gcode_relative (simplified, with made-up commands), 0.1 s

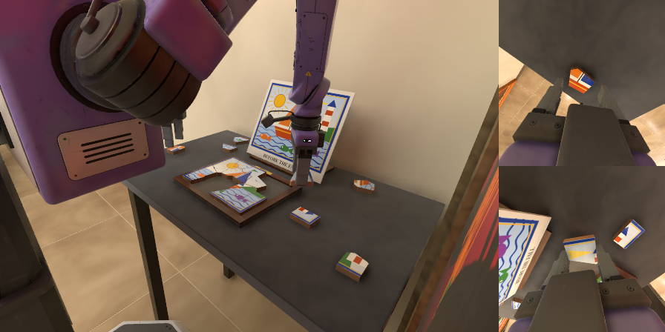R 458 -218 864, 0 0 -100, -75 -66 0, 53. L 397 251 846, 0 0 -100, -84 -54 0, 69. Base. Camera -75 -531 1179, 66 60 -44, 68 -73 2

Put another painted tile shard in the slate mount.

T1 G91 G1 X-3.7 Y15.4 Z-0.1 A0.0 B0.0 C8.1 S44.8
